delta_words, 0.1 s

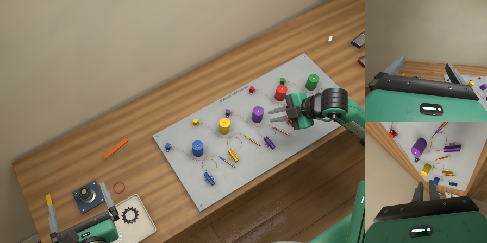R 227 1048 616, -70 68 23, 23 51 -83, 16. L -286 781 257, -42 24 88, 90 3 43, 110. Base. Camera 2018, -6 86 50, 100 7 0

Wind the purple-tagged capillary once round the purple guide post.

R right 18 down 32 away 10 tipnear 13 cw 19 tipleft 1 L right 0 tipaway 0 B500500500
